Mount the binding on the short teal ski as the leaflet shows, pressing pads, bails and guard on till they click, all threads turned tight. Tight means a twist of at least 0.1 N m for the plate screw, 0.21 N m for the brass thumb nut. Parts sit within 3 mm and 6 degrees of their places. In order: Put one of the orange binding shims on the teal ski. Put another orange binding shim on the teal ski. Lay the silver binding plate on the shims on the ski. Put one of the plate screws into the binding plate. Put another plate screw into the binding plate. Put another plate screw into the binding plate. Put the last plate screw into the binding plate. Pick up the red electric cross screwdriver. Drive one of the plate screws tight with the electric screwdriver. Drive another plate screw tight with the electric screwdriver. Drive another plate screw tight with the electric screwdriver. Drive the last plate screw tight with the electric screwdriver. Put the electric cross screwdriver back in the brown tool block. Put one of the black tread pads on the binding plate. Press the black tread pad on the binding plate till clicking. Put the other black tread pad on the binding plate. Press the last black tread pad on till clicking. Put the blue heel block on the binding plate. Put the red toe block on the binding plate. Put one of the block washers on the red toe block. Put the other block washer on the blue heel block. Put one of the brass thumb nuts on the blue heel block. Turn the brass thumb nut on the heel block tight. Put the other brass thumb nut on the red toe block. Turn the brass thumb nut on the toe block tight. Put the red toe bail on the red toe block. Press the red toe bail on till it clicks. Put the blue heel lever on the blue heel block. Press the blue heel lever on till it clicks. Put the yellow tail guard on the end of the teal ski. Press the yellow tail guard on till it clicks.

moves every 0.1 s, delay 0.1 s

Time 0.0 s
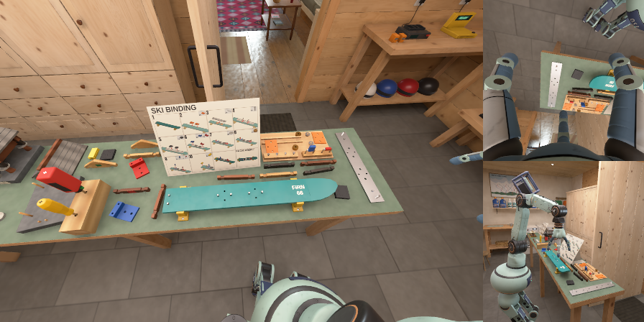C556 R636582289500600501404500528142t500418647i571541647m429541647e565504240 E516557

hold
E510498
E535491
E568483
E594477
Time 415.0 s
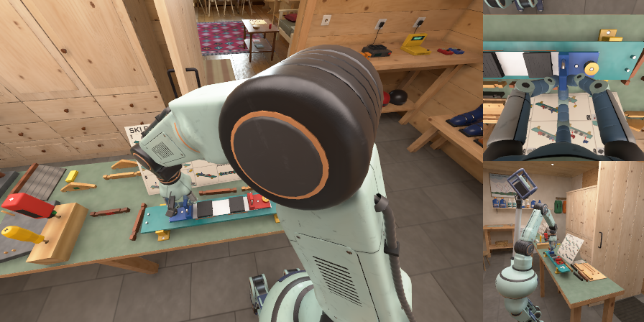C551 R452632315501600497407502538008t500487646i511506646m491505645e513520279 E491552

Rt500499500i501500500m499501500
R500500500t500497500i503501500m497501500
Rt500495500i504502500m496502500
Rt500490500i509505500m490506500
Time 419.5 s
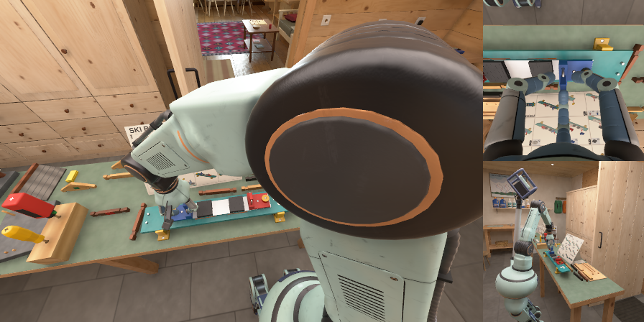C551 R453626308499600502407498538031t500476647i521511647m480512648e517515273 E491552

R500482504t500496500i503502500m490506501
R502484509t500492500i506504500m501498496
R503490516t500493500m505495494
R505494530
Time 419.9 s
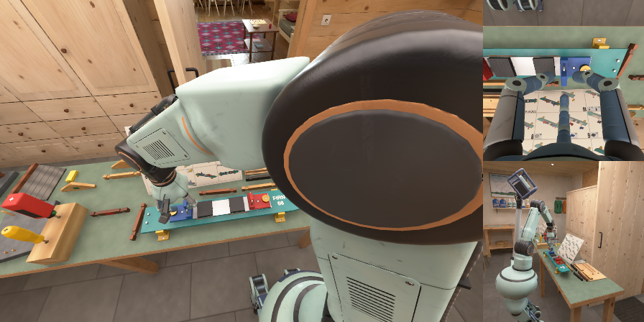C551 R453620309500600500407500538046t500473647i523513647m467521652e520514273 E491552

R507495543m503497497
R510494551m501499499
R511494554500499500500
R511494554
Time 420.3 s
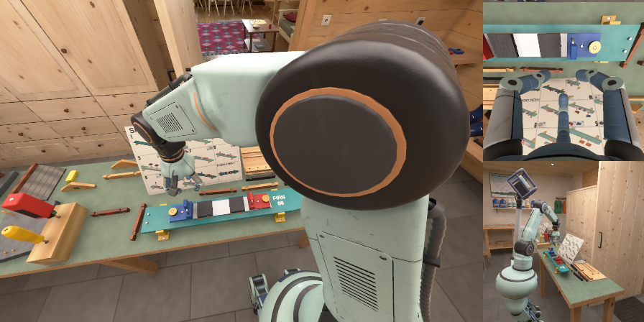C551 R456617326500600499407500538047t500469647i527515647m473516647e519517279 E491552

R510495551
R508496541
R505497530
R503498518
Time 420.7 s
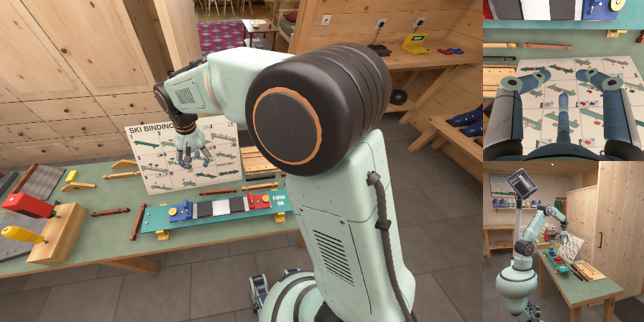C551 R461614347499600499407500537047t500469647i527515647m473516647e518523288 E491552

R501499509
hold
R500500500
hold
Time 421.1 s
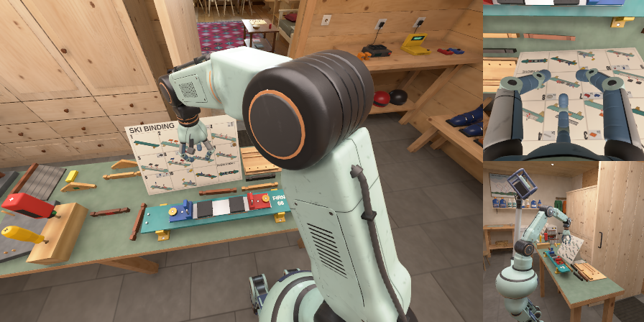C551 R462613353500600499407500537047t500469647i527515647m473516647e517525291 E491552

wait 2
B500502500
B500504500
B500506500
B500508500
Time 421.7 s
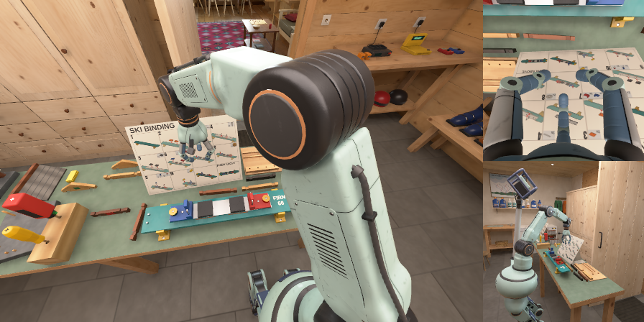C551 R461613353499600499407500537047t500469647i527515647m473516647e517525291 E491552

B500509500
B500511500
B500513500
B500516500
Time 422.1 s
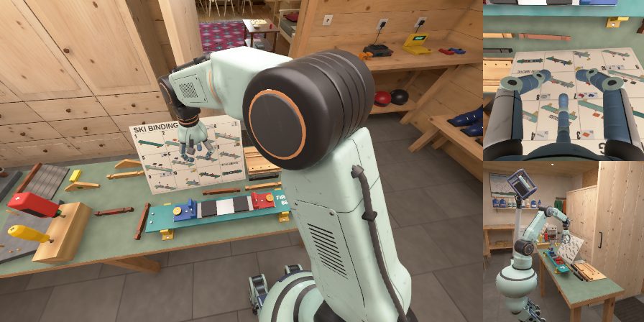C551 R461613352499600499407500537047t500469647i527515647m473516647e517525291 E491552

B500518500
B500519500
B499520500
B499522500
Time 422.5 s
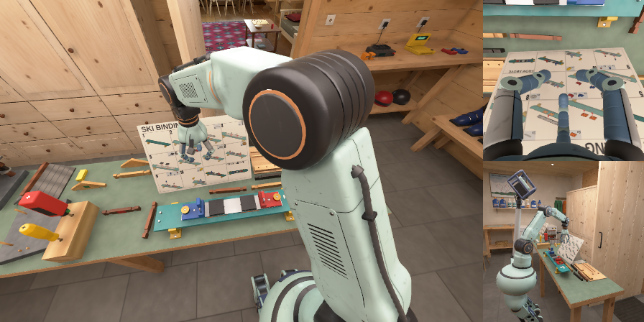C551 R462613353500600499407500537047t500469647i527515647m473516647e518525291 E491552

B500524500
B500526500
B500527500
B500528500
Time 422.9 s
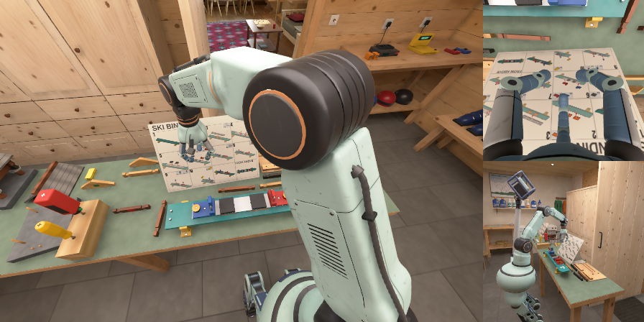C551 R462613352500600499407500537047t500469647i527515647m473516647e518525291 E491552

B500529500
B499531500
B499533501
B500534501
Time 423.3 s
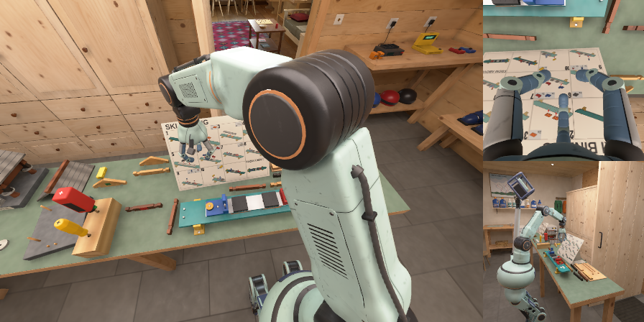C551 R461613352499600499407500537047t500469647i527515647m473516647e517525291 E491552

B500534500
B500536500
B500537500
B500537500
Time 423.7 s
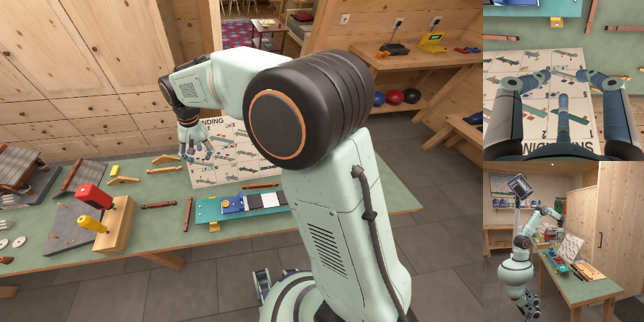C551 R461613352499600499407500537047t500469647i527515647m473516647e517525291 E491552

B499538500
B499539500
B500540500
B500540500
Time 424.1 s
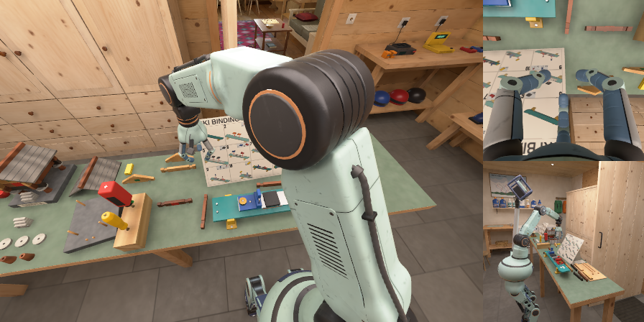C551 R461613352499600499407500537047t500469647i527515647m473516647e517525291 E491552

B500540500
B499541500
B499541500
B500541500
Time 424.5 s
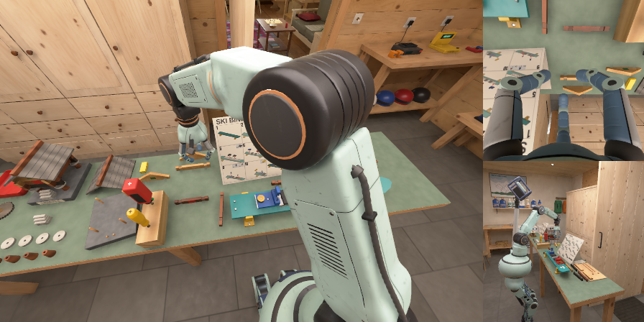C551 R461613352499600499407500537047t500469647i527515647m473516647e517525291 E491552

B500541500
B500541500
B499540500
B499540501
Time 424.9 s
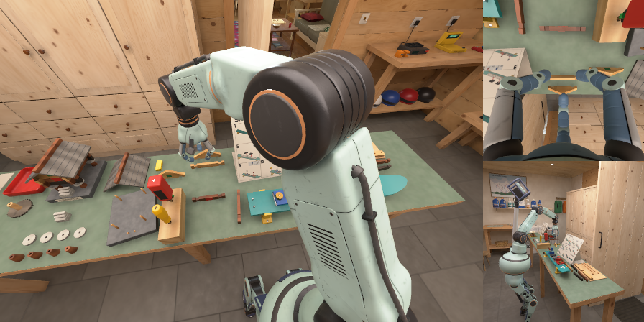C551 R462613352500600499407500537047t500469647i527515647m473516647e518525291 E491552

B500541501
B500540500
B500539500
B499539500
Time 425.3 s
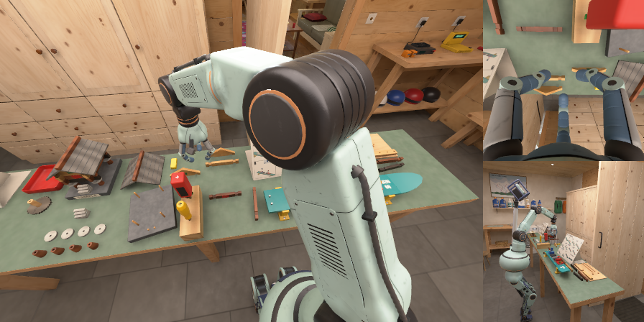C551 R462613352500600499407500537047t500469647i527515647m473516647e518525291 E491552

B499538500
B500537500
B500536500
B500536500
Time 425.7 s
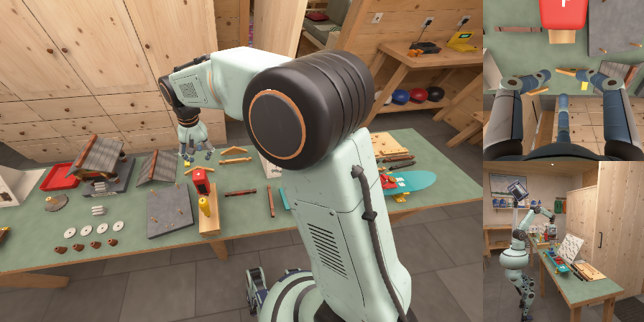C551 R462613353500600499407500537047t500469647i527515647m473516647e518525291 E491552

B500535500
B500534500
B499532500
B499530500
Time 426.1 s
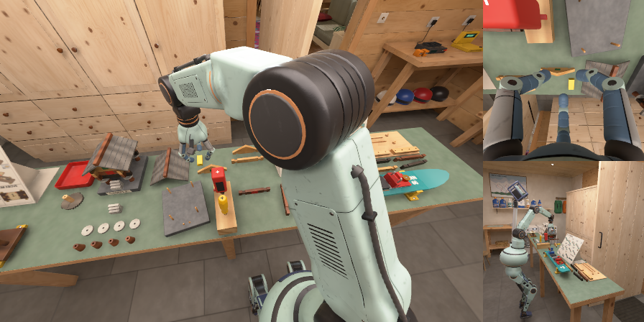C551 R462613353500600499407500537047t500469647i527515647m473516647e518525291 E491552

B500529500
B500528500
B500526500
B500525500
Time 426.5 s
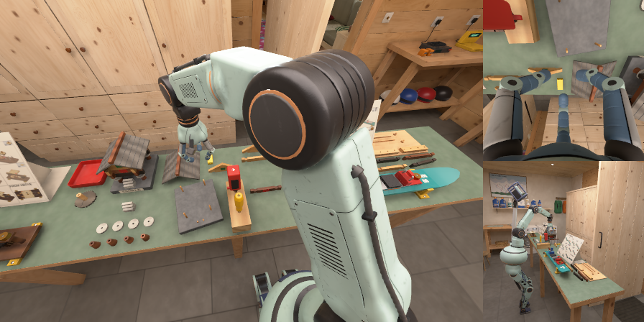C551 R462613352500600499407500537047t500469647i527515647m473516647e518525291 E491552

B500523500
B500522500
B500520500
B499519501
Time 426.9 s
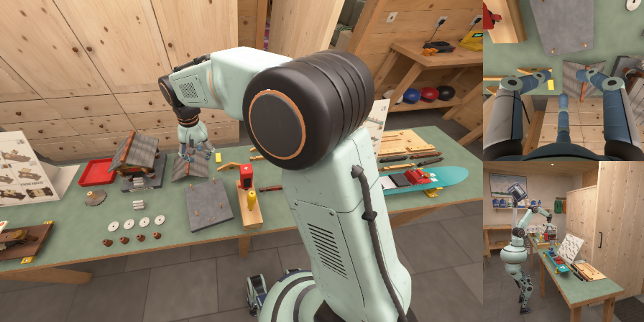C551 R462613353500600499407500537047t500469647i527515647m473516647e518525291 E491552

B499516501
B500514500
B500513500
B500511500
